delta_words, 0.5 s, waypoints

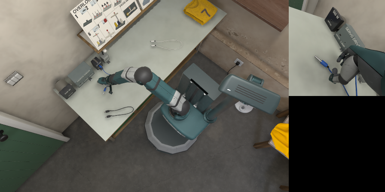R -330 1545 589, 3 100 6, -93 1 35, 15, tips 17 26 106, 17 68 108, 6 44 74. Base. Camera 1583, -2 95 31, 100 2 0

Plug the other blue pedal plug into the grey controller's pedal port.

R left 7 down 30 near 19 ccw 2 open 1t500500500i500500500m500500500 B500500500
